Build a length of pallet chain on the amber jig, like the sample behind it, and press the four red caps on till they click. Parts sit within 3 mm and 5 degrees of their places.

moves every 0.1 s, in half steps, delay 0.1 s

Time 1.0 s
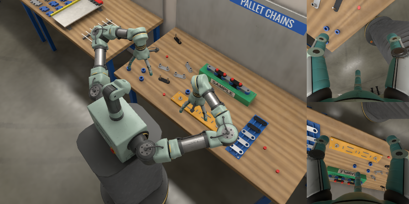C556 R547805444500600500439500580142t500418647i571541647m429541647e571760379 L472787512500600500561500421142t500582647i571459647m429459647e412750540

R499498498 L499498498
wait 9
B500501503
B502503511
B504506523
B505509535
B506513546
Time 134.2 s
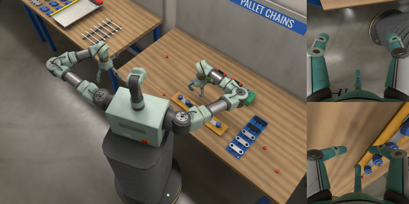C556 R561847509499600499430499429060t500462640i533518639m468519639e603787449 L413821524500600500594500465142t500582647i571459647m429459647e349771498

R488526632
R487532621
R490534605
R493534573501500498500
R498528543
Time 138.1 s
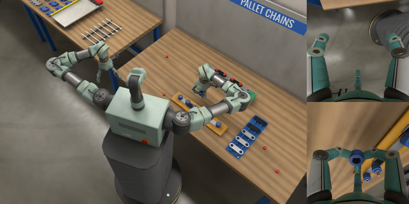C556 R567851500500600501430501429027t500475632i517511631m482510632e607788442 L413821524500600500594500465142t500582647i571459647m429459647e348771497

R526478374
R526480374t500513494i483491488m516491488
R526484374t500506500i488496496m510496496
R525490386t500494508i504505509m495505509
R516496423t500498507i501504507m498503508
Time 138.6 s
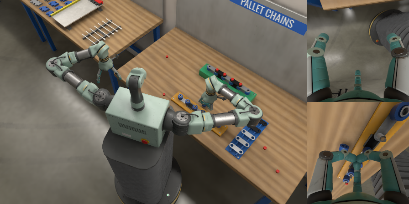C556 R573846473500600501430501429000t500489626i507501625m494501625e614784415 L413821524500600500594500465142t500582647i571459647m429459647e349771498

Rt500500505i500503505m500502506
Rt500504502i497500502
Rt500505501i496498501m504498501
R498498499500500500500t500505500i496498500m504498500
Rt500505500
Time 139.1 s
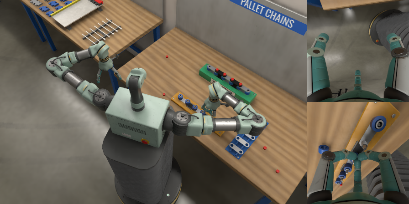C556 R575846464500600500430500429002t500489633i507504633m493504633e615783405 L413821524500600500594500465142t500582647i571459647m429459647e349771498

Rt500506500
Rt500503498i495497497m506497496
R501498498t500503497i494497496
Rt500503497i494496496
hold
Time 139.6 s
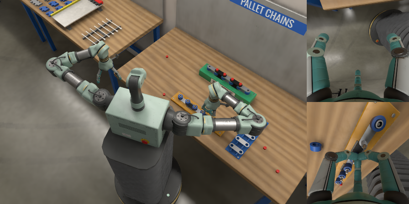C556 R575846463500600501430500429000t500492634i506504634m494503635e615783405 L413821524500600500594500465142t500582647i571459647m429459647e349771498

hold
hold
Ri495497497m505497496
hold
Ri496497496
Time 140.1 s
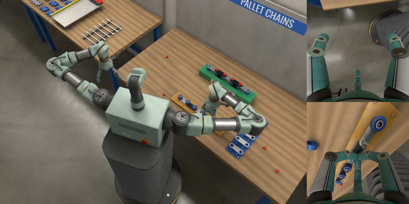C556 R575846464500600501430500429000t500492633i506503634m494503635e615783405 L413821524500600500594500465142t500582647i571459647m429459647e349771498

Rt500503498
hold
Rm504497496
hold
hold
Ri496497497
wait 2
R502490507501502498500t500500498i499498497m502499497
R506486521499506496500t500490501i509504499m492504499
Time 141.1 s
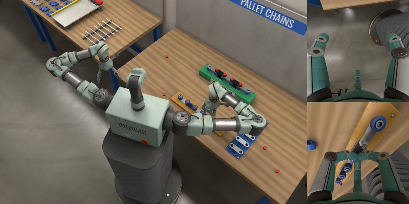C556 R575846464500600501430500429000t500492633i506503634m493503634e615783405 L413821524500600500594500465142t500582647i571459647m429459647e349771498

R514484552498516493500t500481500i519510499m481510499
R521490579496524491500t500482500i520511500m479512500
R526496603494530486500t500485499i516510500
R531502613492532483500t500492500
R532508618492534483500
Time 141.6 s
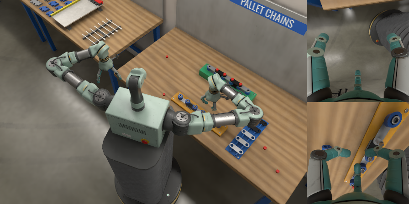C556 R580844478506600497420503440043t500471633i526514632m474514633e614783417 L413821524500600500594500465142t500582647i571459647m429459647e349771498

R532514618492534485500t500499500i501501500m500501500
R529518607494530486500
R525522591493526488500
R519522564496518491500i499500501
R512520539497512495500i499500500
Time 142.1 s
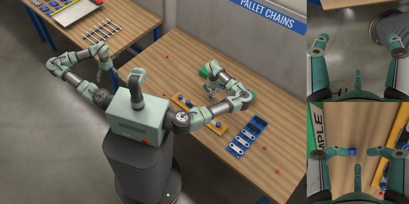C556 R586848502515598488409509460047t500469633i528516632m472515633e607784442 L413821524500600500594500465142t500582647i571459647m429459647e349771498

hold
R501504502501502498500
R501500498
hold
hold
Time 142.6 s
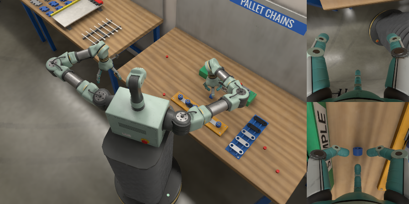C556 R587850505516598487408510463047t500469633i527516632m473515633e604785448 L413821524500600500594500465142t500582647i571459647m429459647e348771497

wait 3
R501504498
R501512498
R501524498500502500500
R501532498
R501534498
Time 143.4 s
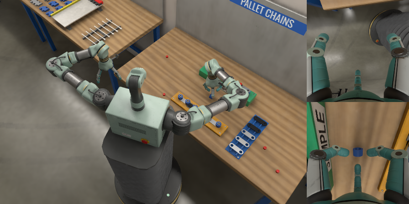C556 R587853506516598487408510463047t500469633i527516632m473515633e604787448 L413821524500600500594500465142t500582647i571459647m429459647e348771497

R501532498
R501522498
R501514496
R507504492
R512500489
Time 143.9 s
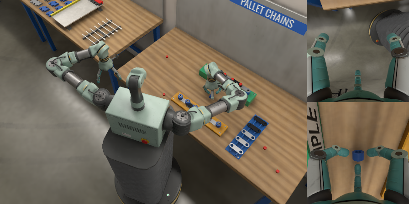C556 R587859506516598487407510464047t500469633i527516632m473515633e603791448 L413821524500600500594500465142t500582647i571459647m429459647e348771497

R514494487
R512494489
R509492490
R509492490
R509492490
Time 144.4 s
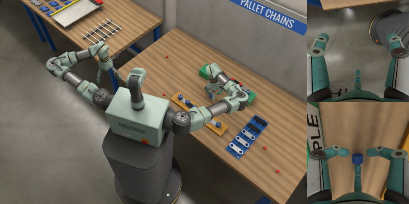C556 R590859504516598487407511464047t500469633i527516632m473515633e604790446 L413821524500600500594500465142t500582647i571459647m429459647e348771497

R510494488
R510494488
R510496488
R509496490
R509496490
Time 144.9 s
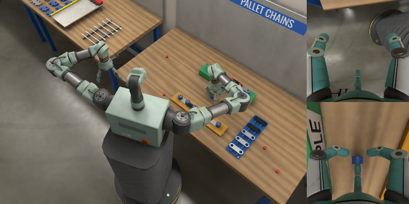C556 R592858502516598487407511464047t500469633i527516632m473515633e605789444 L413821524500600500594500465142t500582647i571459647m429459647e348771497

R509498490
R511498491
R512500489
R510500488
R510500488
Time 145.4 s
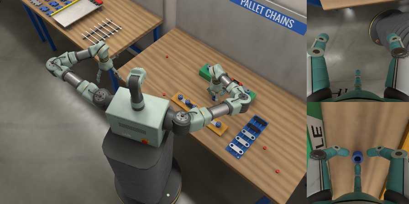C556 R594858501516598487407511464047t500469633i527516632m473515633e606789442 L413821524500600500594500465142t500582647i571459647m429459647e348771497

R509500490
R509500490
R509498490
R512498489
R512496489
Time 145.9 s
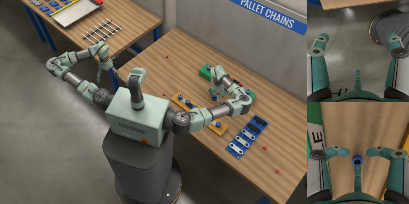C556 R596859498516598487407510464047t500469633i527516632m473515633e607789439 L413821524500600500594500465142t500582647i571459647m429459647e348771497

hold
hold
R501496498503500503500
R501492498505500506500
R501488496509500511500
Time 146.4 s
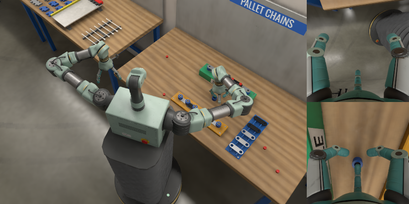C556 R598858497516598487407510464047t500469633i527516632m473515633e608789438 L413821524500600500594500465142t500582647i571459647m429459647e348771497

R501482496513500514500
R502482494516500517500
R503482497515500519500
R501486496512500516500
R501488498509500511500
